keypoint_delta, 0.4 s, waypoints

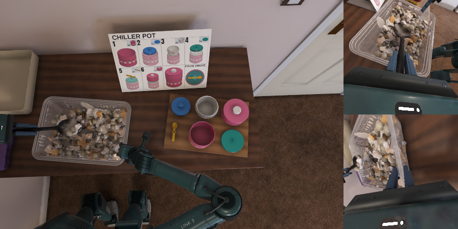R -205 957 121, -52 77 37, 81 58 -6, 16. L -573 905 179, 81 58 8, 11 -2 -99, 19. Base. Camera 1904, 0 97 26, 100 0 0

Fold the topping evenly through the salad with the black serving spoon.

R499499499514510500488491502 L470446527458545513473531493 B500500500
